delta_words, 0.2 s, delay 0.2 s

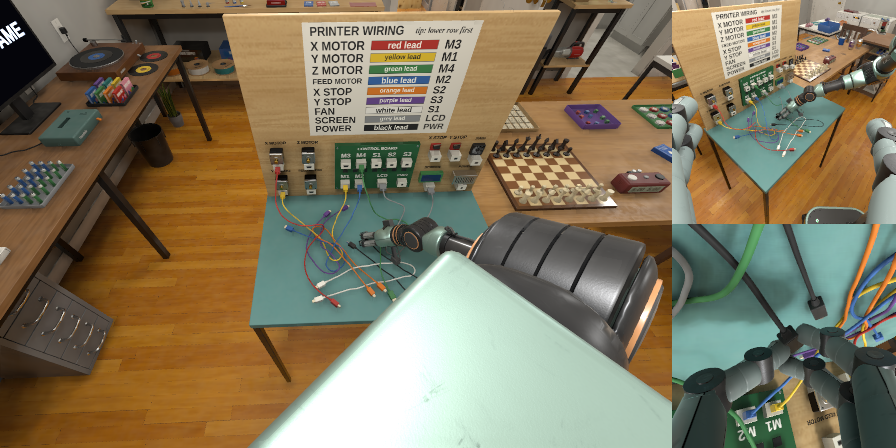R 102 760 551, -46 73 50, -85 -21 -47, 0, tips 0 -4 143, 12 17 148, -12 2 142. L -352 192 114, 70 29 65, 68 0 -73, 126, tips 0 75 145, 12 -74 147, -12 -74 147. Base. Camera 809, 0 78 62, 100 0 0

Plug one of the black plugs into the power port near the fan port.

R right 57 up 27 near 9 tipnear 4 cw 11 tipleft 5t500521487i500469485m500495497 L right 1 near 1 tipaway 0 B500500500
